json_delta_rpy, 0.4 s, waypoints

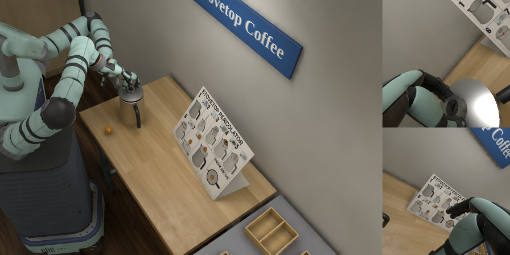R 405 -11 436, 0 0 -100, 100 0 0, 81, tips 13 -10 103, 18 89 104, 3 90 105. L 458 198 205, 1 5 -100, -89 -46 -3, 32, tips 14 -10 104, 20 -55 105, 6 -54 107. Base. Camera 491 -1012 1390, 14 62 -77, 99 -13 7

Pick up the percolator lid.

{"right": {"position": {"x": 0.0, "y": 0.3, "z": 0.1}}, "left": {"position": {"x": -0.2, "y": 0.1, "z": -12.2}, "rotation": {"roll": 0.0, "pitch": -0.1, "yaw": 0.0}, "grip": 0.20, "thumb": {"thumb_x": 0.1, "thumb_y": -21.0, "thumb_z": -4.0}, "index": {"index_x": -1.1, "index_y": 6.8, "index_z": -1.9}, "middle": {"middle_x": -1.7, "middle_y": 13.1, "middle_z": -6.2}}, "base": {"forward": 0.0, "left": 0.2, "turn_left": 0.0}}
